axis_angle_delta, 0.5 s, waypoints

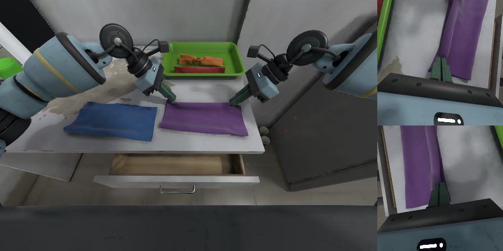R 547 -154 160, -2 58 -82, 100 -5 -7, 2. L 566 57 162, -7 -57 -82, -100 5 6, 2. Base. Head 0 57. Camera 233 0 500, 54 0 -84, 0 -100 0

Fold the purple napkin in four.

right position: -0.4 0.0 -1.1; rotation: -0.12 -0.98 -0.14 2.8; gripper: 0.4
left position: -0.2 0.0 -1.4; rotation: -0.02 -1.00 -0.06 2.5; gripper: 0.4
base: 0.0 0.0 0.0
head: -0.1 -0.1
